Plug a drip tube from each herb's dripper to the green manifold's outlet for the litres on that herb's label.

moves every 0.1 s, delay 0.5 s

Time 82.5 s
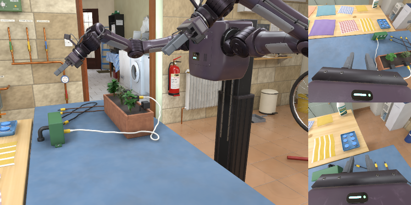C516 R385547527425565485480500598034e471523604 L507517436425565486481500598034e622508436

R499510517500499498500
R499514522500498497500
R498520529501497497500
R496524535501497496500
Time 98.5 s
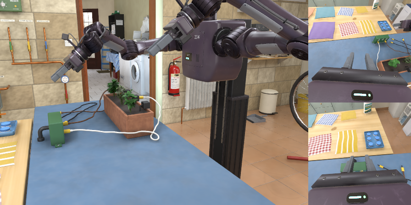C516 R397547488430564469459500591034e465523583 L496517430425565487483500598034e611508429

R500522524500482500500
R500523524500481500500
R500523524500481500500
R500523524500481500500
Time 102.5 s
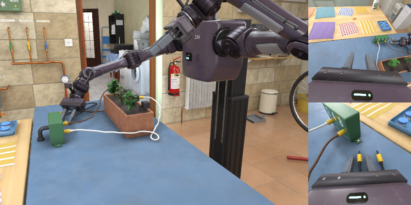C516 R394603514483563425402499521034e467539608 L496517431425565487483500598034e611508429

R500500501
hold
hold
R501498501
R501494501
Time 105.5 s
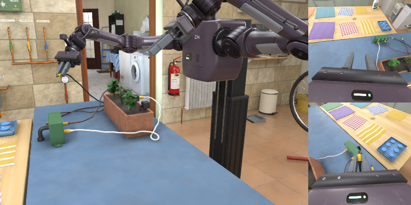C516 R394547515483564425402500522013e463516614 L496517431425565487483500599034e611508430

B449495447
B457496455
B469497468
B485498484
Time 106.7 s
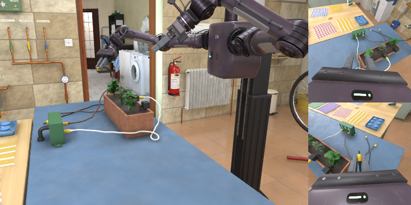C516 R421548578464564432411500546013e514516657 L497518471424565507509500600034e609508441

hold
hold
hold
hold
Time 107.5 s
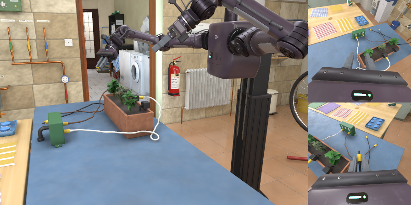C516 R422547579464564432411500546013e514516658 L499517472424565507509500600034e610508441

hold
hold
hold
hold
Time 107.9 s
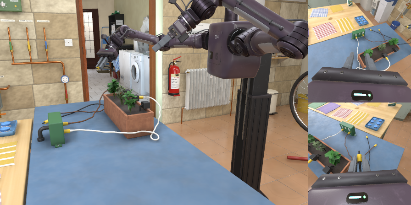C516 R422547579464564432411500546013e514516657 L499517472424565507509500600034e610508441

hold
hold
hold
hold
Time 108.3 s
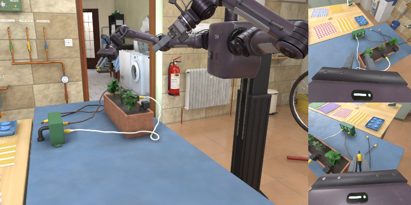C516 R422547579464564432411500546013e514516657 L499517472424565507509500600034e610508441

R507500502500501500500 L500502504500500500466
R514500502500503500500 L499505509500501500500
R524501503499506500500 L497510516
R534501505499508501500 L495516522500502500500
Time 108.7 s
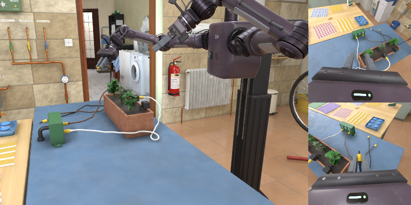C516 R422547579464564432411500546013e514516657 L499517472424565507509500600034e610508441

R543502506499510501500 L493522529500503501500
R548503506499511500500 L491526535500503501500
R549507504499511500500 L490529538500504500500
R548511503499512501500 L489531540500504500500
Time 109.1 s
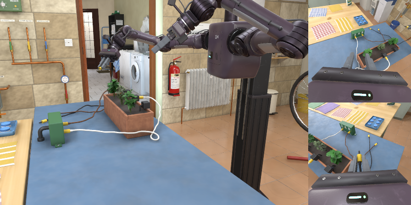C516 R426548579462564433413500549013e516518661 L498519474424565507510500600034e609508441

R544518500499512501500 L488533541500504500500
R539525498499512500500 L488532541500504501500e470479504
R535533495499512500500 L489532541500504501500e465479507
R533538494499512501500 L489532540500504500500e459482510
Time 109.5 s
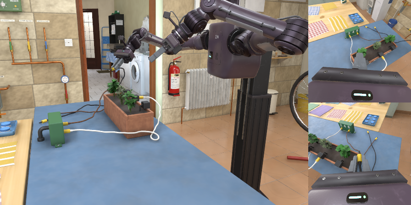C516 R448550582449562440424499564013e530524678 L493531490425565511515500599000e604504440

R531535490499512501500 L488531538500504500500e458485512
R528530485500512501500 L487530536500504501500
R522522479500511501500 L487528530501503501500
R516514475500510501500 L487526524501503500500
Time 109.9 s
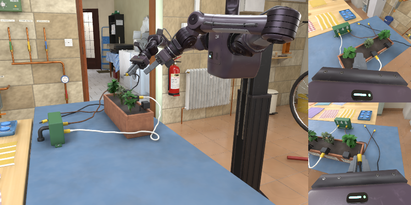C516 R463558581439561449435500576013e537526684 L488544505425564515520500598000e595498441

R508507476500508501500 L486522516
R501503479500505500500 L486519510
R497501487 L488514506
R497501495500501500500 L491510504
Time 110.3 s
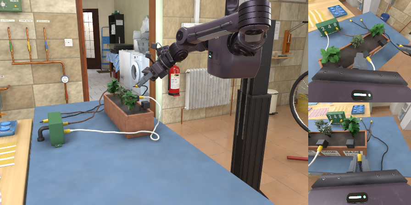C516 R477574574430560462452500588013e536537680 L482560523426564520526500597000e573491448

L494506503
L497504502
hold
R500499500
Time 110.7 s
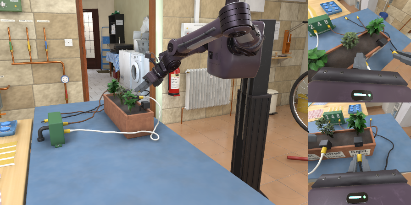C516 R478577565426559467459500591013e530544669 L475569528427565521527500596000e563493453

hold
hold
hold
hold
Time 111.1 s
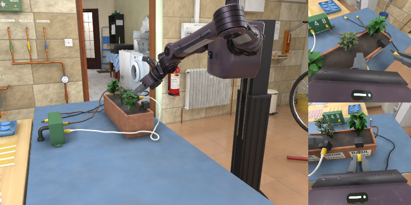C516 R477577565426559468460500592013e530544668 L473571529427565521527500596000e561494454

L501499500
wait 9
R500499500 L502500502
R498499500 L503501504499500501500e495497504
R497499500 L503502504
R497499500500499500500 L503503503
R497499500 L502506501
R496500500 L502508500
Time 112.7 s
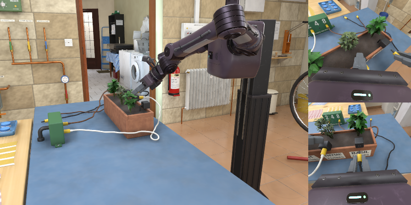C516 R477577565426559468460500592013e530544668 L473571529426564521527500596000e560494454

R495500498 L502511499
R493500496 L502515499e496511500
R492500496 L502518498e497513499
R492500496 L503520498e496513500
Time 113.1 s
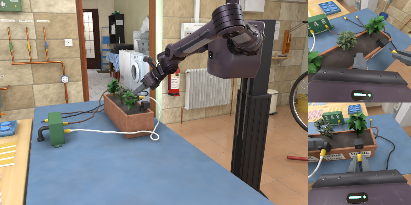C516 R475577565426559467459500591013e529543668 L474571531425563521527500596000e559494455

R491500497 Le495511501
R491500497
R491499496
R490499496 L503521498
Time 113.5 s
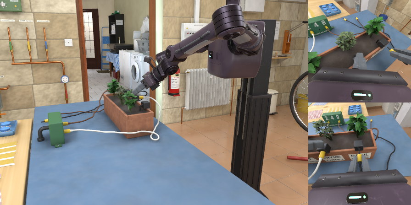C516 R473577564426559467459500591013e528543667 L474571531424561521527501596000e560496454

R490499496
R489499495499500500500
hold
hold
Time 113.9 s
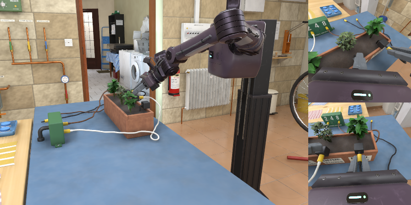C516 R470577563427560467459500591013e527543666 L474571531423560521527501596000e560498453

hold
R494499498
R498499499
R502499501
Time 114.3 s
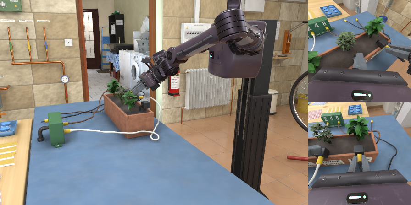C516 R468577562427560467459500591013e526544664 L474571531423560521527501596000e560498453

R503499501
R503499501
hold
hold
R500500500
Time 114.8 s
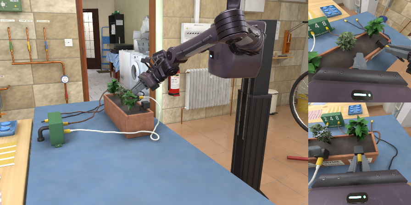C516 R468577562427560467459500591013e526543664 L474571531423560521527501596000e560498453

hold
hold
hold
R499500500
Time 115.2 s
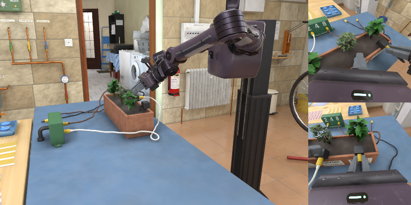C516 R468577562427559467459500591013e526543665 L473571531423560521527500596000e560498453

hold
hold
hold
R499500500500500500521
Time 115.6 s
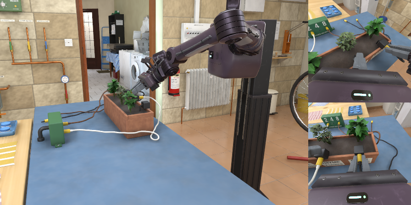C516 R468577562427559467459500591013e527543665 L473571531423560521527500596000e560498453

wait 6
R500501500
hold
R502497501 L505518499
R505492502 L506514500
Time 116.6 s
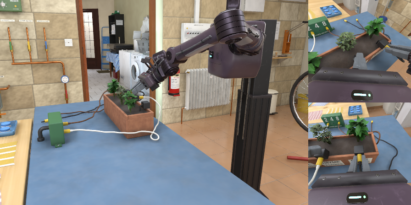C516 R468577562427559467459500591013e526543665 L473571531423560521527501596000e560498453

R506485503 L507505500
R506479503 L508493501
R501472502 L508478499
R494468502501500499500 L509463495500499499500
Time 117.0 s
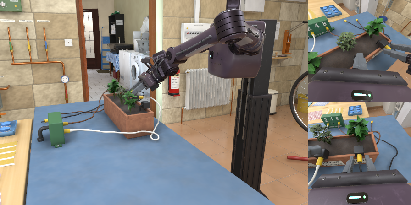C516 R468576562427559467459500591034e527543665 L474571531423560521527501596000e560498453

R484468500501500498500 L509461487500498500500
R473471497501501498500 L506465478500497500500e523488491
R464475495501501498500 L503472469500497499500
R458477494501500498500 L500479460500497499500
